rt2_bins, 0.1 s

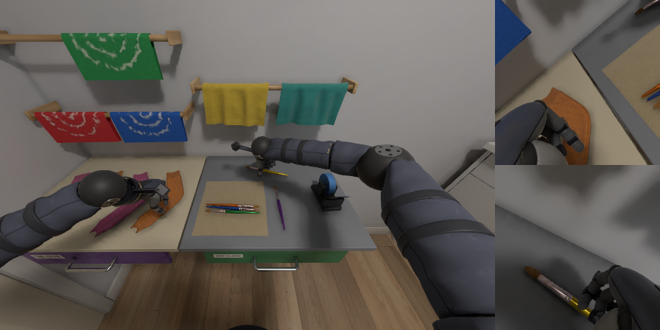R 692 -66 828, 0 0 -100, 95 -30 0, 13, tips 18 27 106, 18 67 108, 6 43 74, -10 40 66, -21 39 60. L 467 271 878, 0 0 -100, -100 0 0, 7, tips 15 -31 124, 15 -63 126, 6 -43 74, -10 -40 66, -21 -39 59. Base. Head 0 39. Camera 136 0 1316, 78 0 -63, 0 -100 0

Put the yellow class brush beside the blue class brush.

0 134 123 126 128 129 127 220 128 128 128 128 128 128 128 128 128 128 128 128 128 128 128 128 128 128 128 128 128 237 128 128 128 128 128 128 128 128 128 128 128 128 128 128 128 128 128 128 128 128
